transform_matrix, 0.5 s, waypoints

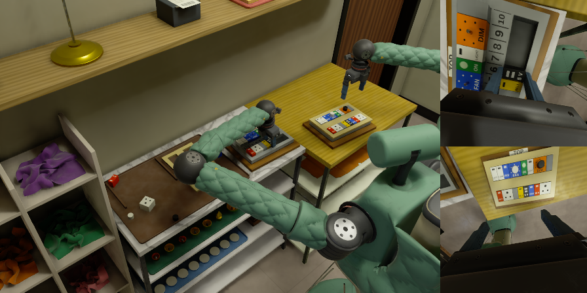R 539 -348 1105, 0 0 -100, 0 -100 0, 110. L 671 7 897, 1 -22 -98, -100 0 -1, 44. Base. Camera -345 1020 2130, 61 -43 -67, -58 -81 0
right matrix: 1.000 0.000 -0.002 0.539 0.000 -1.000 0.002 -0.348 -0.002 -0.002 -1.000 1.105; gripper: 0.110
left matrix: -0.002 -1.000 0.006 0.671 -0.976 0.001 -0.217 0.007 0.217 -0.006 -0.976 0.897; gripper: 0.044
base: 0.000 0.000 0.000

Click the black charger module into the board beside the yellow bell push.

right matrix: 1.000 0.000 -0.002 0.539 0.000 -1.000 0.000 -0.348 -0.002 0.000 -1.000 1.105
left matrix: 0.000 -1.000 -0.002 0.671 -0.977 0.001 -0.212 0.008 0.212 0.002 -0.977 0.900; gripper: 0.056
